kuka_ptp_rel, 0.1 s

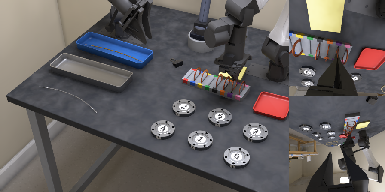R joints 30 -11 112 44 45 -49, 291 -55 180, 0 82 -58, -100 -4 -4, 30. L joints 31 -20 135 59 95 31, 197 209 56, 14 2 -99, -1 100 2, 1. Camera 1346 611 957, -65 -43 -63, -51 86 -5

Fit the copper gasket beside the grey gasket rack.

L: PTP_REL {A1 0.00, A2 -0.22, A3 0.66, A4 -0.78, A5 -0.03, A6 -0.45}
L: GRIP(0.0)
